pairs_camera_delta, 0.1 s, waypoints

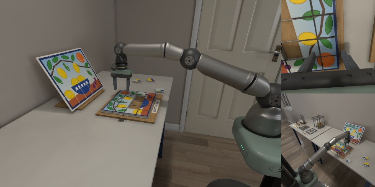R -111 -28 991, -3 92 38, -97 -13 23, 66. Base. Camera 415, 2 -92 -38

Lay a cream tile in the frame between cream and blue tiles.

position x=+10 y=-13 z=+13 rotation rx=-0.5 ry=+2.8 rz=+2.1 | base forward=-1 left=+0 turn_left=+0.0
